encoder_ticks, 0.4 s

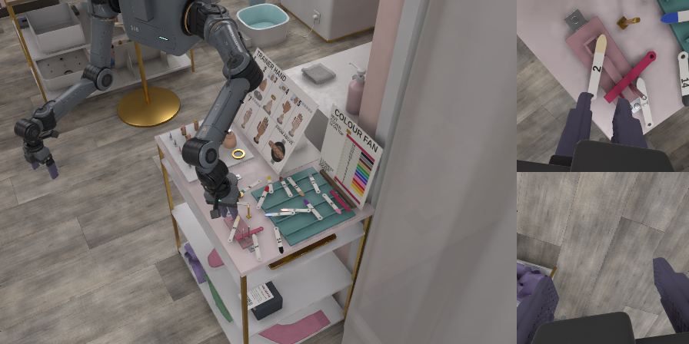R joints 16 0 2 76 -2 -92 0, 526 -261 697, 0 0 -100, 0 -100 0, 94. L joints 99 53 -125 59 -81 14 -72, 478 577 895, -19 9 -98, -23 96 14, 24. Torso joints 477. Base. Camera 1297 1164 2097, -60 -36 -71, -51 86 0
2231,2053,2072,2913,2023,1000,2048,94,3179,2657,626,2718,1127,2212,1228,24,477,0,0,2048

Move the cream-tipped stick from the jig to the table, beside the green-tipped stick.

2231,2053,2072,2913,2023,1000,2048,94,3103,2637,632,2682,1189,2217,1236,24,477,0,0,2048
